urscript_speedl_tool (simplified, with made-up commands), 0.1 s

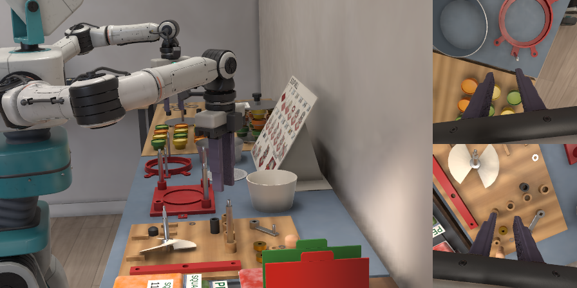R -4 417 1243, 0 100 1, 54 -1 84, 32. L -161 393 1993, 0 100 0, -89 0 -45, 40. Base. Camera 571, -1 26 97, 100 4 0

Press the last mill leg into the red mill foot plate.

right: speedl(in_tool([-0.067, -0.065, 0.002, 0.00, 0.00, 0.00]), a=5)
right: rq_move(191)
left: speedl(in_tool([0.000, 0.000, 0.000, 0.00, 0.00, 0.00]), a=5)
left: rq_move(175)
set_base([0.000, 0.000, 0.00])
